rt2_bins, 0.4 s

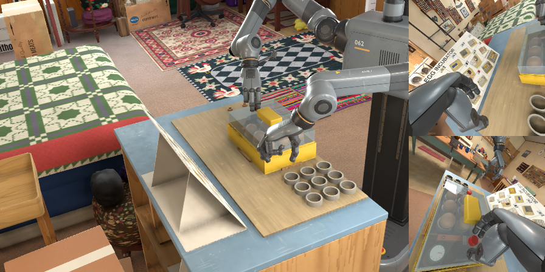R 438 -283 922, -1 0 -100, 74 67 -1, 33, tips 17 20 123, 26 69 124, 6 70 125, -13 40 65. L 696 53 973, 0 0 -100, -56 83 0, 51, tips 17 -13 124, 27 -80 124, 6 -80 125, -13 -40 67. Base. Camera 1527 763 1704, -54 -67 -51, -75 66 -9

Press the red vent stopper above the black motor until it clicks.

0 121 117 142 128 128 128 174 128 128 128 128 129 128 128 128 128 128 128 129 128 128 128 128 128 128 122 128 128 128 128 128 128 128 128 128 128 128 128 128 128 128
